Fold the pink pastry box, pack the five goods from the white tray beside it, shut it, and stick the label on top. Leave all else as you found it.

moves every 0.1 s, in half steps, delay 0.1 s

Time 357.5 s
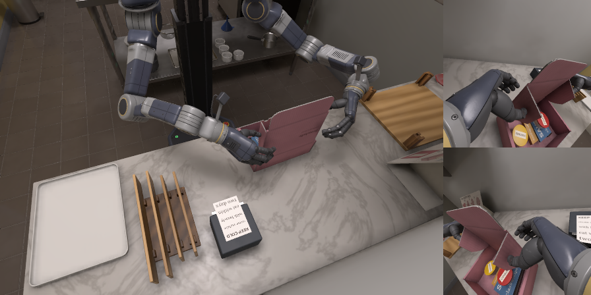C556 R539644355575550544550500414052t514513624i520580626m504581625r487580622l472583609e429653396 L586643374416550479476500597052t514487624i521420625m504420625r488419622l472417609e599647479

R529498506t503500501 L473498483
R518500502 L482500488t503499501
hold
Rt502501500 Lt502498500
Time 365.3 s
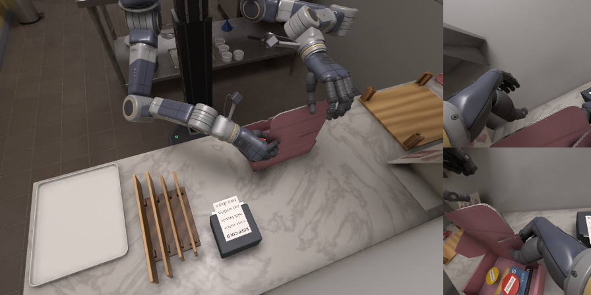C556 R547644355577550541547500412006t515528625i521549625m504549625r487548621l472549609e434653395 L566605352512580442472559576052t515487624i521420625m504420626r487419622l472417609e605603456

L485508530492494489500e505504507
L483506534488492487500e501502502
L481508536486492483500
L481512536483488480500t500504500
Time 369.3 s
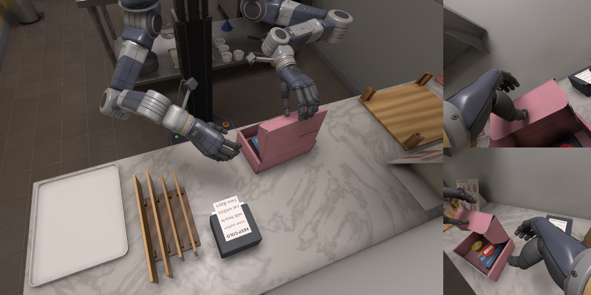C556 R510640356560570538557496418052t515513624i521580625m504581625r488581621l472582609e414650397 L559627368511580441468559574058t515490625i521417625m504417626r487416622l472414609e608613464

R426486555470488531500 L510512486533508533500
R426488555470486531500e448474513 L510514486534504530500t500502500
R443492544477490523500e458476510 L508516487537504528500t499500500
R472496523491494511500 L506518488537502528500
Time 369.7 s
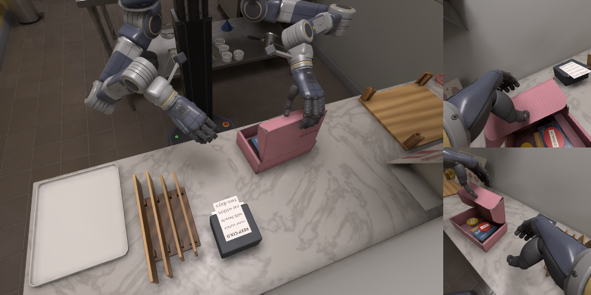C556 R495638365542587526565492424052t515513624i521580625m504581625r488581621l472582609e403645400 L560629366489591461462533587062t517494624i521417625m504417626r487416622l472414609e609608466

L507518485537502528500t499498501
L510518486539502526500t499497501
R501500502500500500500 L506514491530502521500t499495500
L500508497t498494500
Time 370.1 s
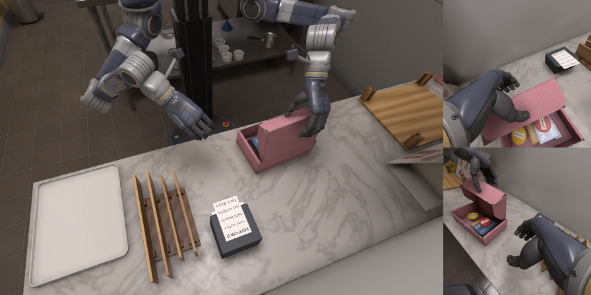C556 R492638368536590523567492426052t515513624i521580625m504581625r488581621l472582609e400644401 L561633364467594492461494592063t517495625i521417625m504417626r487416622l472414609e607606460

R500498503 Lt498493500
L500504503499498498500t498493500
Lt498493500
Lt497493500
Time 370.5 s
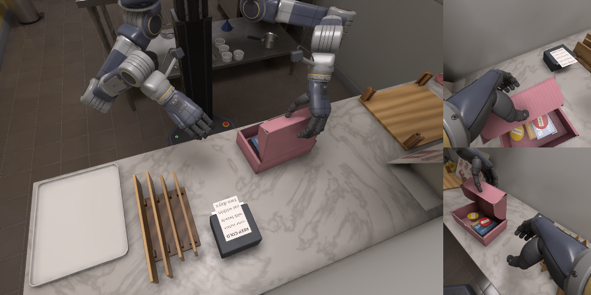C556 R492638368537590523567492426052t515513624i521580625m504581625r488581621l472582609e400644401 L561633364464593495461490592060t516492625i521417625m504417626r487416622l472414609e606606458

L500504500499500498500
Lt497493500
R501498502 Lt497493500
Lt498492500
R500498503 Lt498492499
hold
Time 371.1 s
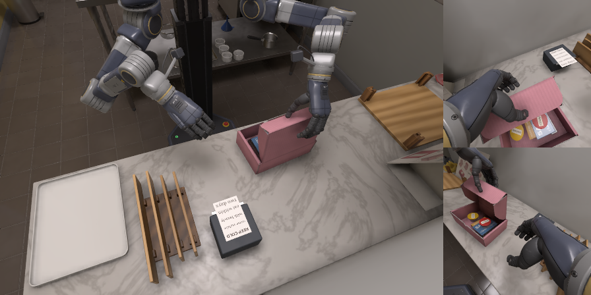C556 R492637368537590523567492426052t515513624i521580625m504581625r488581621l472582609e401644401 L561633364464593495461490592059t515491625i521417625m504417626r487416622l472414609e606606458

hold
L503508500506498501500t498496500i500504500m500504500r500504500l500506500e499496496
L506508501510498503500t499499500i500512500m500512500r500512500l500513500e497494490
L506508501511500505500t499500501i500512500m500512500r500512500l500513500e496498488
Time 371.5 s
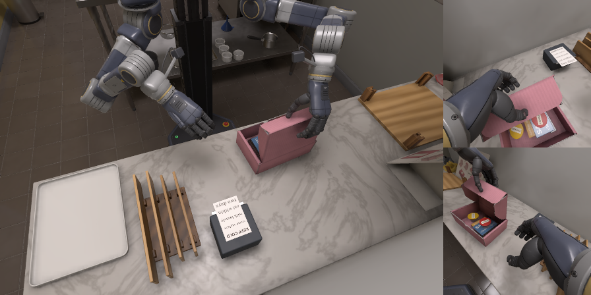C556 R492637368537590523567492426052t515513624i521580625m504581625r488581621l472582609e400644401 L561634364463593498461487591056t516490624i521419625m504419626r487418622l472418609e606605457

L504508502511500505500t499496500i499500500m500500499r500505500l500503500e495498486
L502506503512500503500t499490500i499497500m500496500r500499500
L504506502512500503500m500495500
L504506502513498505500
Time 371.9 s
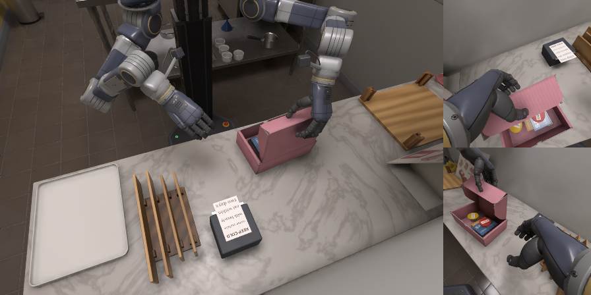C556 R492637368537590523567492426052t515513624i521580625m504581625r488581621l472582609e400643401 L561634364459591507462476590049t517488624i521424625m504423625r487426622l472424609e605604454

L504508502513498505500
L507508503512500503500
L505508504510500503500
R501498502 L499508516498498497500
